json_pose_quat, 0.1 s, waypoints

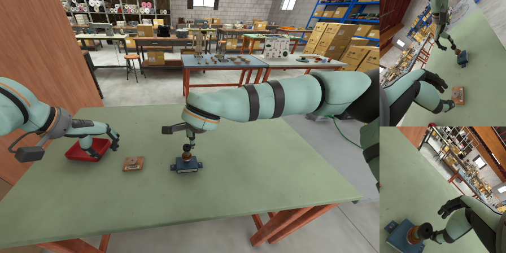R 530 -67 110, 0 0 -100, 100 -7 0, 37, tips 9 12 105, 20 61 105, 5 61 105. L 475 173 144, 0 0 -100, -64 77 -1, 27, tips 13 -20 105, 20 -60 105, 5 -59 105. Base. Camera 196 -12 443, 76 -11 -64, -13 -99 3
{"right": {"position": [0.530, -0.067, 0.110], "rotation": [0.001, -0.732, -0.682, -0.001], "gripper": 0.037, "thumb": [0.009, 0.012, 0.105], "index": [0.020, 0.061, 0.105], "middle": [0.005, 0.061, 0.105]}, "left": {"position": [0.475, 0.173, 0.144], "rotation": [0.001, -0.343, 0.940, -0.002], "gripper": 0.027, "thumb": [0.013, -0.020, 0.105], "index": [0.020, -0.060, 0.105], "middle": [0.005, -0.059, 0.105]}, "base": [0.000, 0.000, 0.000]}

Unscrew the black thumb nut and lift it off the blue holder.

{"right": {"position": [0.539, -0.051, 0.110], "rotation": [-0.001, -0.734, -0.679, -0.002], "gripper": 0.031, "thumb": [0.011, 0.018, 0.104], "index": [0.021, 0.061, 0.105]}, "left": {"position": [0.476, 0.173, 0.143], "rotation": [0.001, -0.344, 0.939, -0.003], "thumb": [0.013, -0.019, 0.105], "index": [0.020, -0.059, 0.105]}}
